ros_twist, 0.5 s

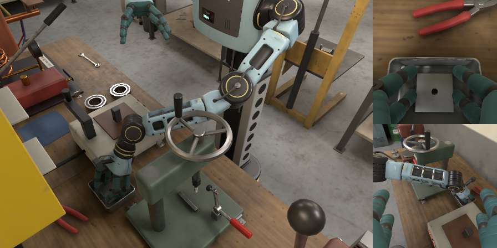R 417 -13 1243, 39 77 -51, 90 -43 5, 112, tips 19 -66 131, 19 66 131, -19 66 131, -19 -66 131. L 709 140 894, 56 1 -83, 2 -100 0, 44, tips 19 30 131, 19 -30 131, -19 -30 131, -19 30 131. Camera 838 644 1646, -47 -53 -71, -75 66 0

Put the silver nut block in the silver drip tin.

right_twist: {linear: {x: 0.000, y: 0.000, z: 0.000}, angular: {x: 0.00, y: 0.00, z: 0.00}}
right_gripper: {position: 0.112}
right_thumb: {thumb_x: 0.000, thumb_y: 0.000, thumb_z: 0.000}
right_index: {index_x: 0.000, index_y: 0.000, index_z: 0.000}
right_middle: {middle_x: 0.000, middle_y: 0.000, middle_z: 0.000}
right_ring: {ring_x: 0.000, ring_y: 0.000, ring_z: 0.000}
left_twist: {linear: {x: 0.000, y: 0.000, z: 0.000}, angular: {x: 0.00, y: 0.00, z: 0.00}}
left_gripper: {position: 0.058}
left_thumb: {thumb_x: 0.000, thumb_y: 0.015, thumb_z: 0.000}
left_index: {index_x: 0.000, index_y: -0.014, index_z: 0.000}
left_middle: {middle_x: 0.000, middle_y: -0.025, middle_z: 0.008}
left_ring: {ring_x: 0.000, ring_y: 0.027, ring_z: 0.007}
